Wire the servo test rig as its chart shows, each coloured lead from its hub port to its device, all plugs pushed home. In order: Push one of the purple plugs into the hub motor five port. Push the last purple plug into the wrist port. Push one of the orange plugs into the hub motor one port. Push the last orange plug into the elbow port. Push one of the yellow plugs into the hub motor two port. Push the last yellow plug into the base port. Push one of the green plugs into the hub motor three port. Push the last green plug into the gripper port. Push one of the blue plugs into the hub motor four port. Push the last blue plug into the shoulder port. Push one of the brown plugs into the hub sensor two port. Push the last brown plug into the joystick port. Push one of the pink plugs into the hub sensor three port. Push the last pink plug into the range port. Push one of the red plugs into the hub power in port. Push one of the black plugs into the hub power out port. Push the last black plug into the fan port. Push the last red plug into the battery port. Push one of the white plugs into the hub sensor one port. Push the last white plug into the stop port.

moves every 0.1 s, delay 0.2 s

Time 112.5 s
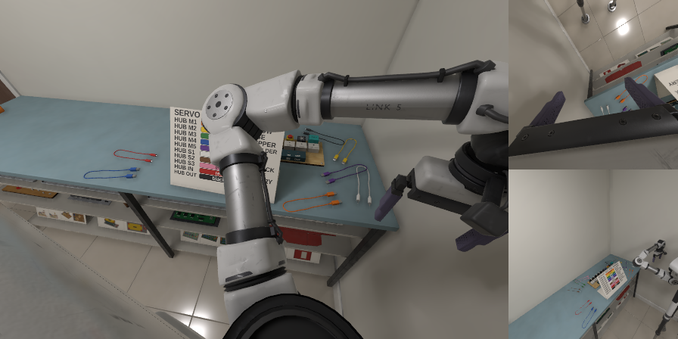C545 R568579291501600500411501545110e491547329

hold
B503501502
B512502507
B524505514
B537508521
B548511526
B557513531
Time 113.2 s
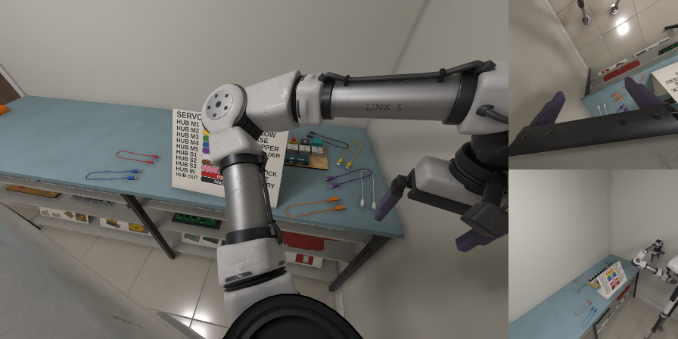C545 R568579291501600500411501545110e492547327

B563515535
B567516539
B568516540
B567516539
B564515537
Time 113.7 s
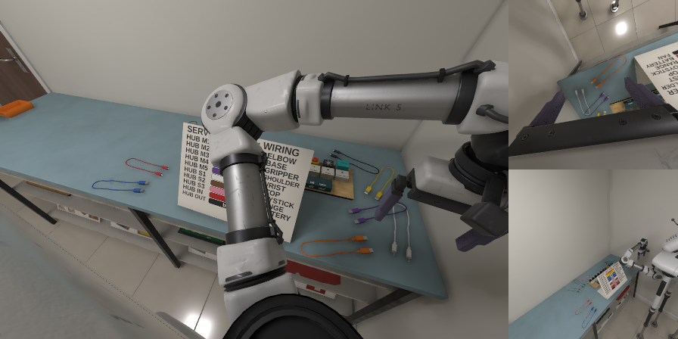C545 R568579291501600500411501545110e492547325

B559514534
B552512529
B542509523
B530506517
B518504511
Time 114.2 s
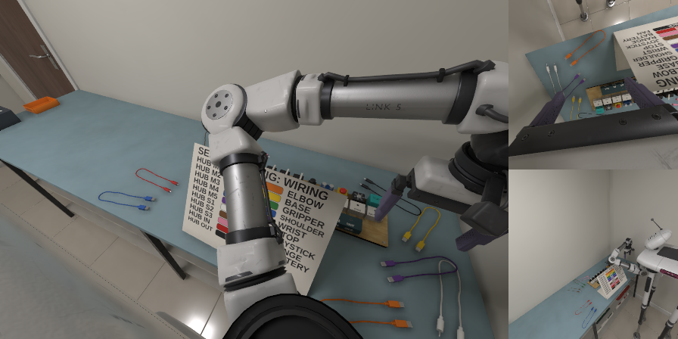C545 R568579291501600500411501545110e492547326

hold
hold
hold
hold
hold
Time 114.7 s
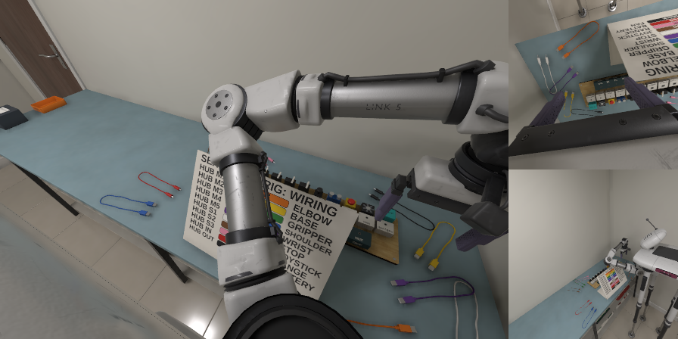C545 R568579291501600500411501545110e491547329

R496499505500500500460
R491497511500500500460
R483495522501500500460e471497492
R476493532501500499460e461497487
R468491541502500499460e451494480
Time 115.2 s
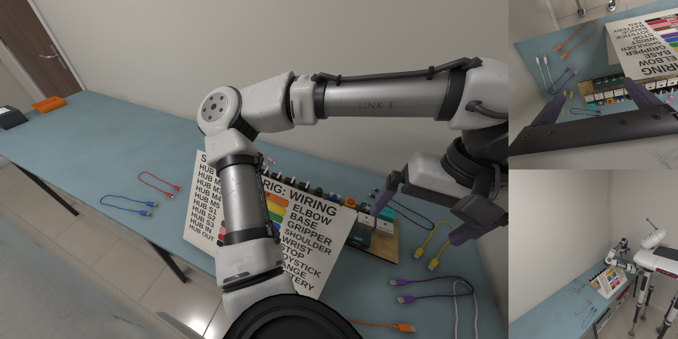C545 R566578294501600500411501545100e489548329

R464490546502500499460e450498478
R462489550502499500464e452493473
R461489551502499500500e459497475
R461489551e464494474
R461489550502500499500e471499479
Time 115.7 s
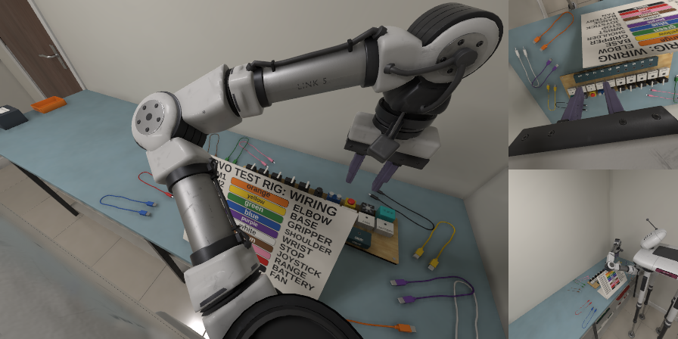C545 R550573315502600503411501545029e467546319

R461489550503500499500e475494477
R462490550e481495481
R465490545503500500500e487497487
R471492538e493503495
R480494527
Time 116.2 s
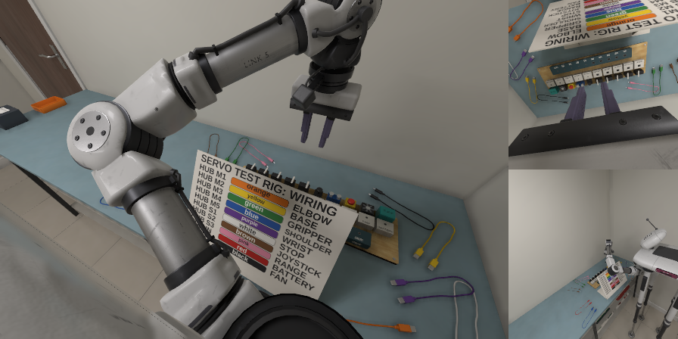C545 R531568340504600506411501545028e452544308

R488497517
R495498508
R498499503501499500500
hold
R500500500
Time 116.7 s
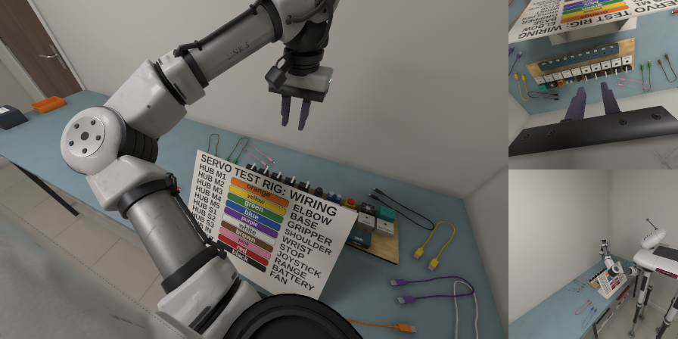C545 R523565351504600507411500545028e450546307

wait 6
R500498500
R500491500e500491500
R500484500e500482500
R500480499e499478500
R500485499e499484500
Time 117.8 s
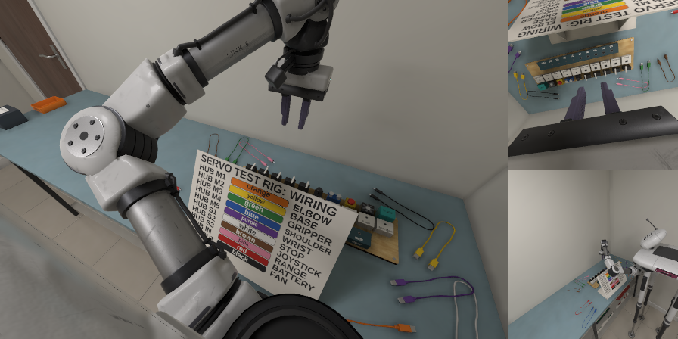C545 R523565351504600508410500544028e450545307

R500492500
hold
hold
hold
hold
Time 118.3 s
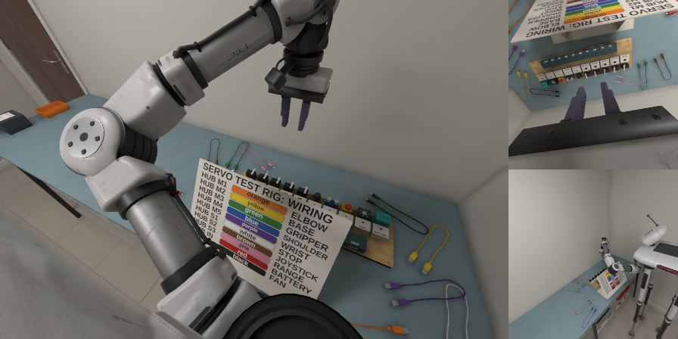C545 R523566351504600508410500544028e450546307

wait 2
R503502500499501500500
R508505500498503501500
R514509501497504501500
R520513501496505501500e514501513
R525517500495507501500e518501515
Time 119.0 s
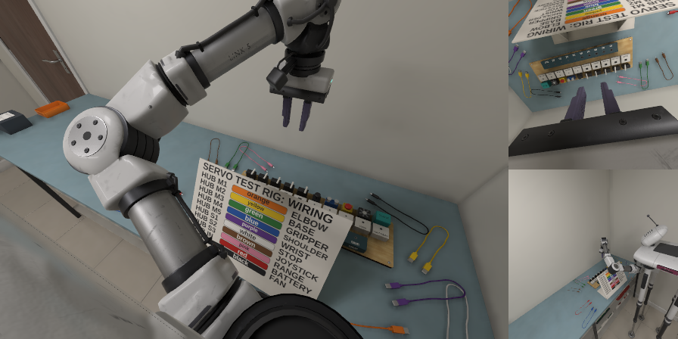C545 R524566351504600506411500545028e451546308

R531521498493509502500e524502519
R537525496492510503500e528504522
R541528494491511504500e534504524
R544531491491512504500e538505524
R547534488491513505500e543506524
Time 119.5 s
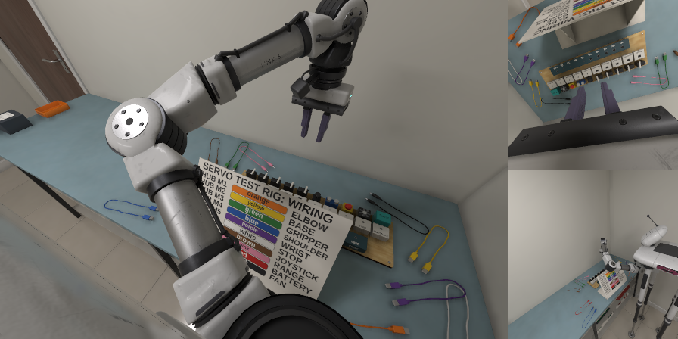C545 R538575350501600496417503556028e461547316

R549536484490513505500e547506523
R550539479490514506500e552506521
R549541476490514507500e555507518
R548541472491515508500e558506514
R546541468492515509500e560506510
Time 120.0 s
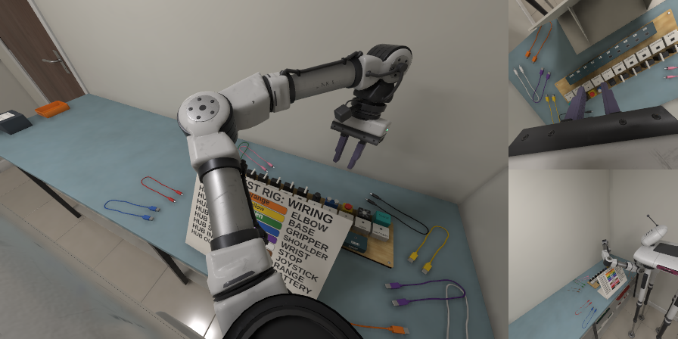C545 R561593343489597480431507573028e483550328

R544542465493515509500e563507506
R540542463494515510500e563509502
R536540462495514510500e562507497
R532538462496514510500e561506492
R528537462497513510500e559504487
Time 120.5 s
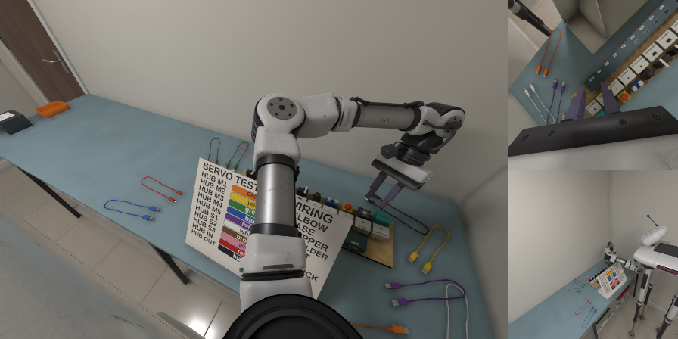C545 R584614327467590472451509587028e514554332

R524535464498513509500e556505484
R520532465499512509500e552506482
R517529468499512508500e548506480
R514527470500511507500e545505478
R512524474501510506500e539505478
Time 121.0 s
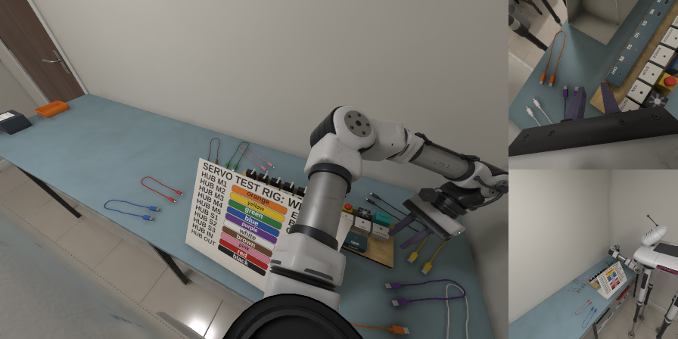C545 R597632308445581478471506596028e543557325

R509521476502509506500e534504478
R507517480502508505500e531504479
R506514483502507504500e525502481
R505512486502506503500e520503484
R504510489501504503500e515503487
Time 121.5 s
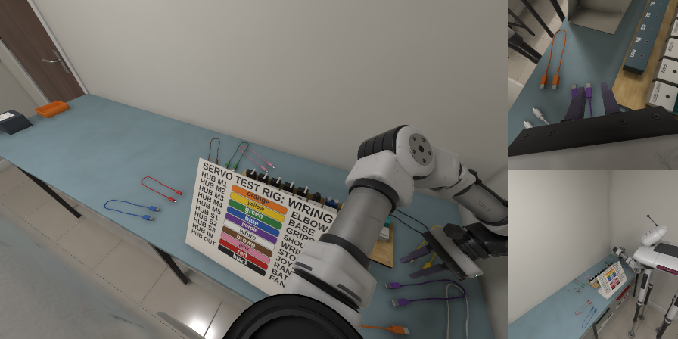C545 R602644295433574490488503599028e563559314

R503507493501503502500e511502490
R502503496e505500495
R500501498500501500500e502499498
hold
hold
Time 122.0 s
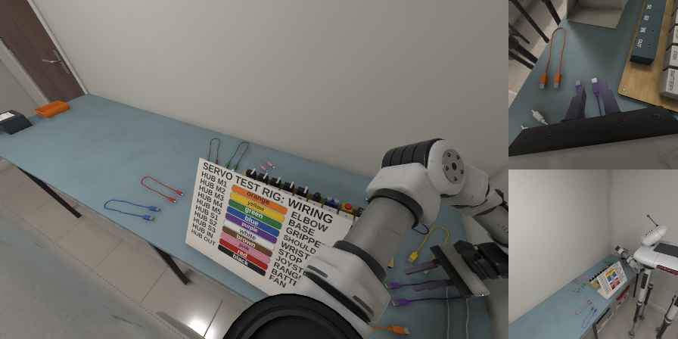C545 R604648290430571496494500600028e570560308

hold
R499505500500500500497
R498510500
R495518501
R492522501501500499500
R490522500
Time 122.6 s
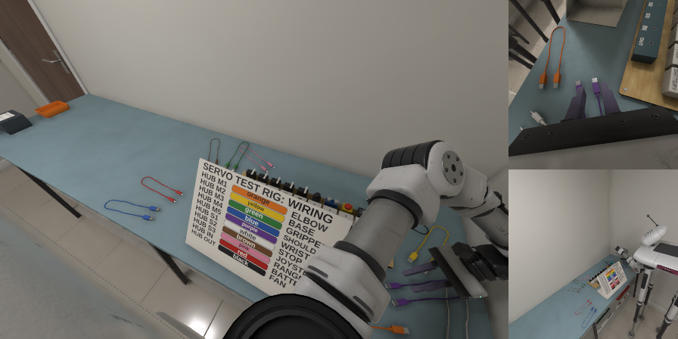C545 R603650290429571496495500600028e570561308

R492518499e493515509
R495512500
R497507500
R499502500
hold
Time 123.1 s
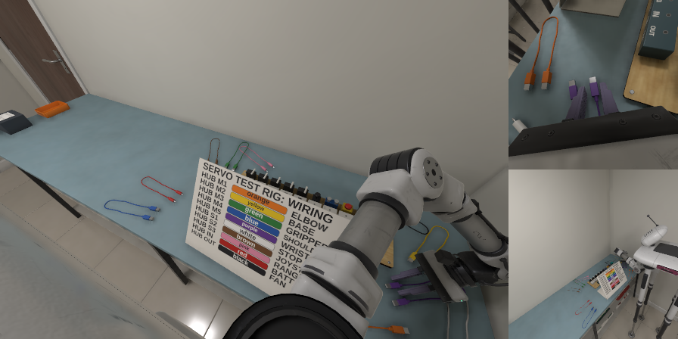C545 R600659290430571497495500600025e568568312

R500500500500500500475
hold
hold
hold
hold
hold
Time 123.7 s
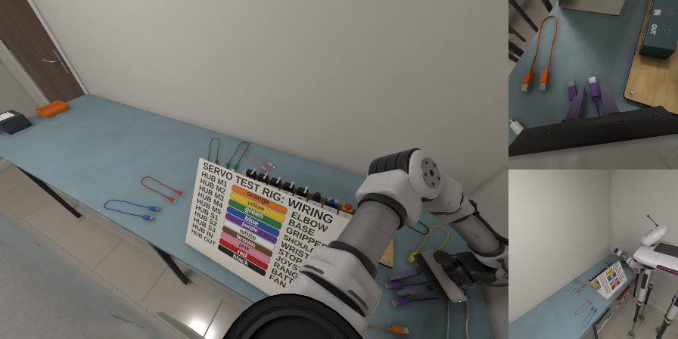C545 R600660290430571497495499600022e568568312

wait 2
R500498500
R500494500
R500487500
R500481500500499499500
R502473500500499496500
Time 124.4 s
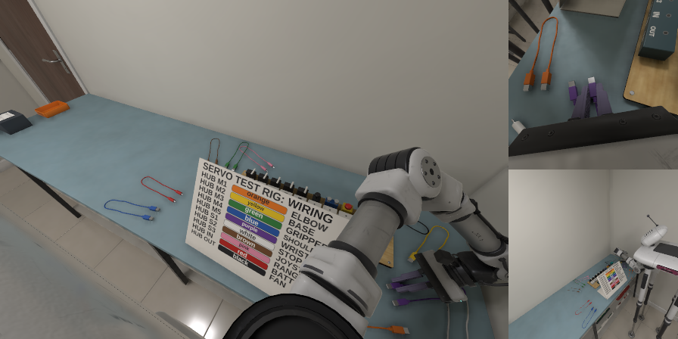C545 R600658290430571497495499600013e568568312

R503466500500500494500e486470504
R504458498500500490500
R505452498500500487500e472467510
R507447498501500483500e462473516
R508444498501500481500e458483520
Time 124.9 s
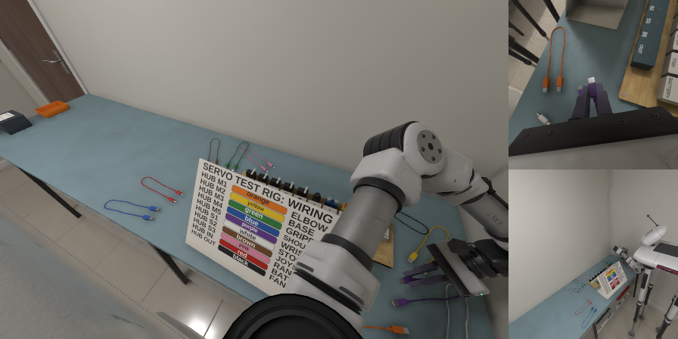C545 R601642289438579497494500600013e562556314

R509441498501500478500e454488521
R509440498501500476500e454491519
R508439499501500474500e455496517
R507438500501500473500e455494513
R505438501501500473500e457502513
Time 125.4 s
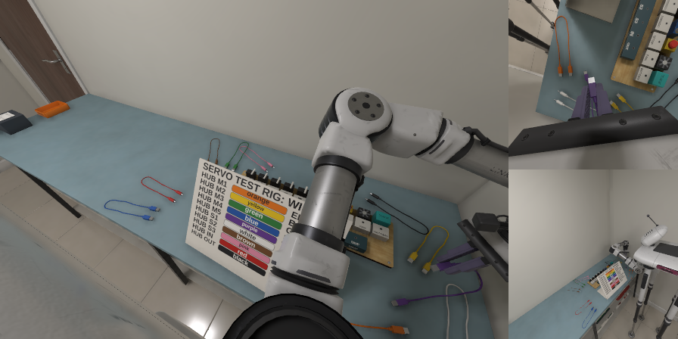C545 R605613288472596499495500600013e541547323

R504437503502500472500e458503511
R503438506502500471500e457502509
R502439509501500471500e455500506
R503443515501500472500e458504505
R505449523501501474500e463510505
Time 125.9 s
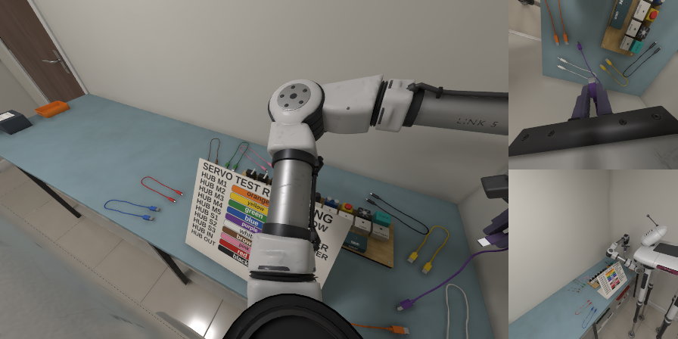C545 R607582290520598502494499600013e520546329

R507456532501501477500
R509462538501500479500
R510471542501500482500
R510478543501500485500
R509485539501500489500e491515503
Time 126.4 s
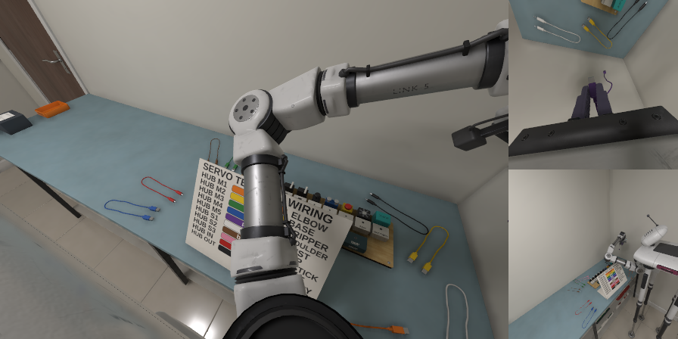C545 R610558304558581503495500600013e503551331

R507489532501499492500
R505493522501499495500
R503495513500500496500
R502497507
R501499503500500499500
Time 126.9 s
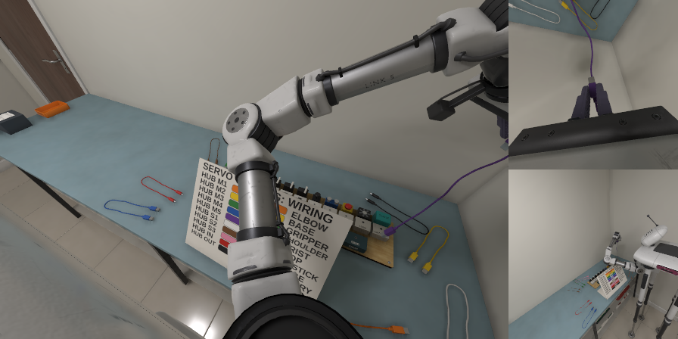C545 R613552320570572504494500600013e499558333

hold
hold
hold
hold
hold
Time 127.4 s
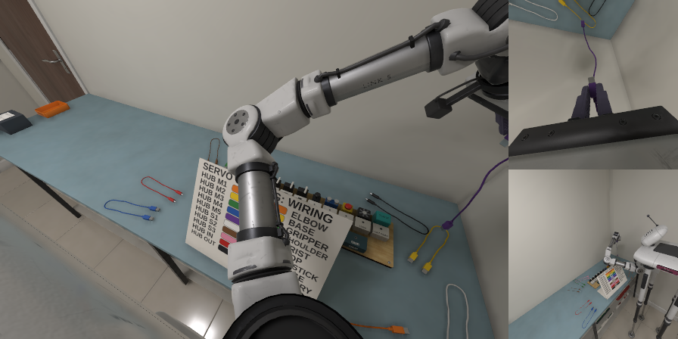C545 R614551321571570504495500600013e499559333

hold
hold
hold
hold
hold
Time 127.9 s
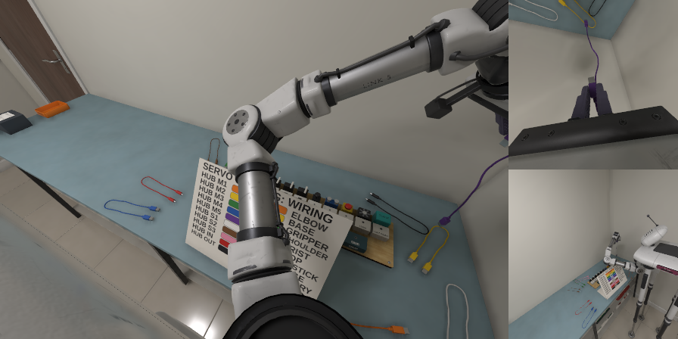C545 R614551321571571504495500600013e499559333

hold
hold
hold
hold
hold
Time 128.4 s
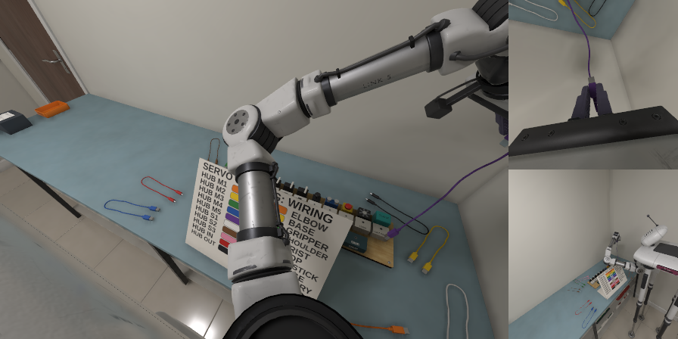C545 R614551321571571504495500600013e499559333

hold
hold
hold
hold
hold
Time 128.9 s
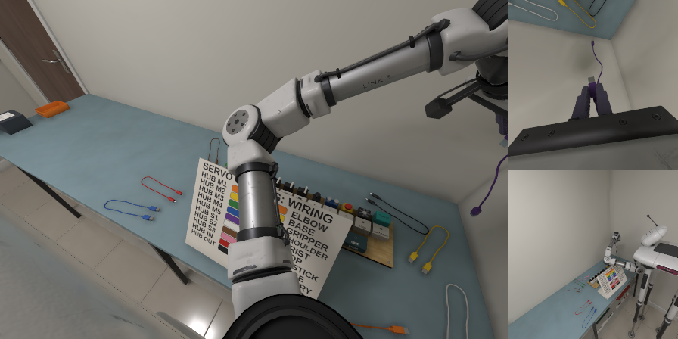C545 R614551321571571504495500600013e499559333

hold
hold
hold
hold
hold
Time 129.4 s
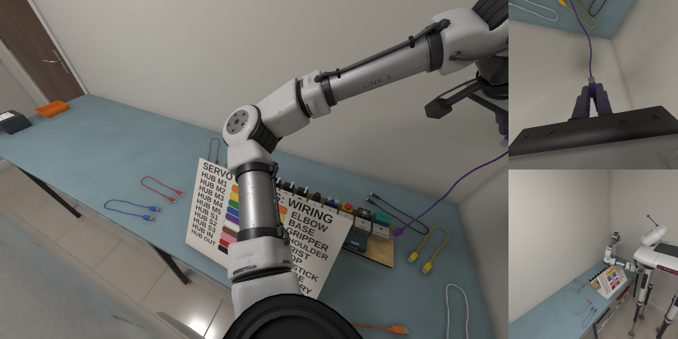C545 R614551321571571504495500600013e499559333

hold
hold
hold
hold
hold
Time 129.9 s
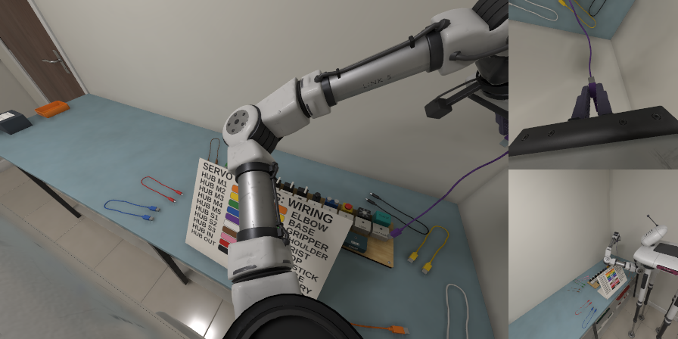C545 R614551321571571504495500600013e499559333

hold
hold
hold
hold
hold
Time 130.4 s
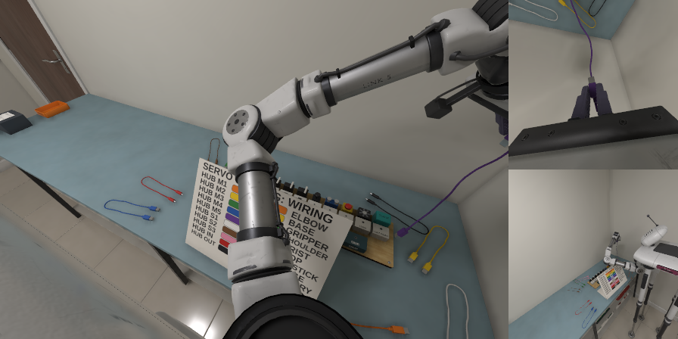C545 R614551321571571504495500600013e499559333

hold
hold
hold
hold
hold
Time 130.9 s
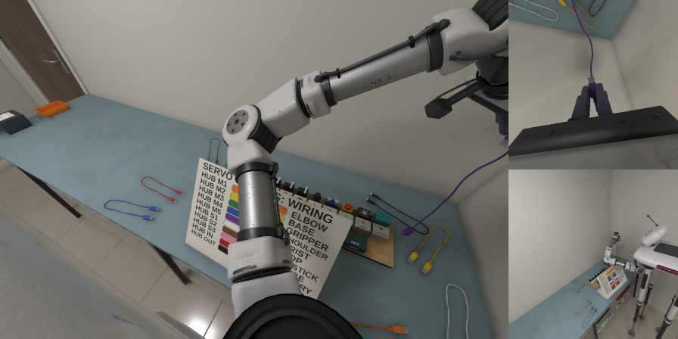C545 R614551321571571504495500600013e499559333

B499502500
B500508500
B501516500
B502524500
B502531500
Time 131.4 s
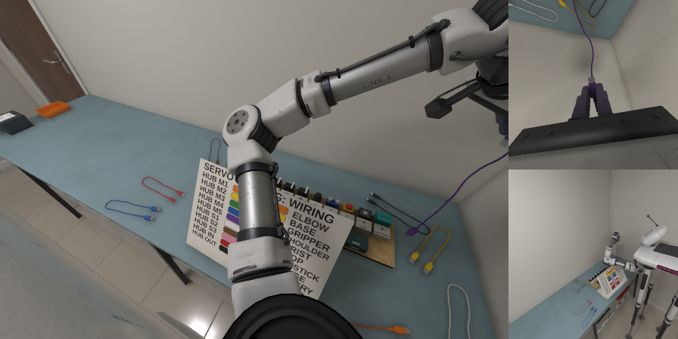C545 R614551321571571504495500600013e499559333

B502537500
B502540499
B503542499
B503542500
B503540500
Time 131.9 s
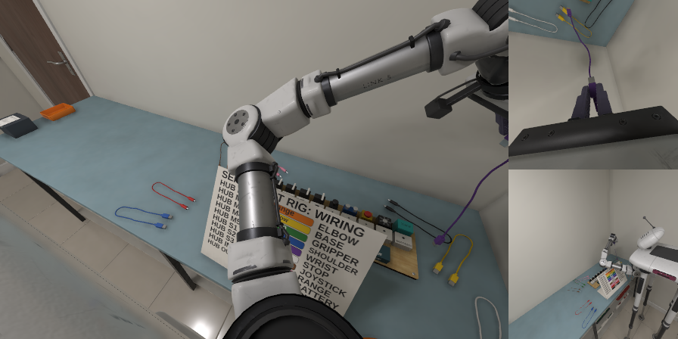C545 R614551321571571504495500600013e500559332

B502536500
B502530500
R501500500 B501524500
B501516500
B500508500
